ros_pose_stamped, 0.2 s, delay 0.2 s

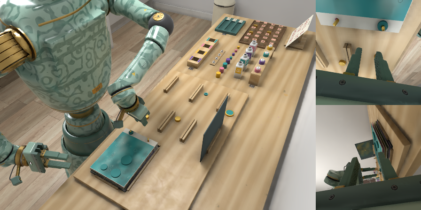R 278 -318 91, 90 42 -11, -10 -4 -99, 40. L 392 -35 85, 5 34 -94, -99 15 0, 28. Base. Camera 820 -576 813, -39 61 -69, 86 52 -3
right_pose: {position: {x: 0.2784, y: -0.3184, z: 0.0906}, orientation: {x: -0.628, y: 0.400, z: -0.356, w: 0.565}}
right_gripper: {position: 0.0405}
left_pose: {position: {x: 0.3916, y: -0.0353, z: 0.0852}, orientation: {x: -0.642, y: 0.747, z: 0.114, w: 0.130}}
left_gripper: {position: 0.0276}
base: {forward: 0.0000, left: 0.0000, turn_left: 0.000}

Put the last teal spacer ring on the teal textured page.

right_pose: {position: {x: 0.2786, y: -0.3184, z: 0.0904}, orientation: {x: -0.628, y: 0.401, z: -0.356, w: 0.564}}
left_pose: {position: {x: 0.4290, y: 0.0575, z: 0.0799}, orientation: {x: -0.514, y: 0.840, z: 0.095, w: 0.145}}
left_gripper: {position: 0.0306}
base: {forward: -0.0001, left: 0.0000, turn_left: 0.000}
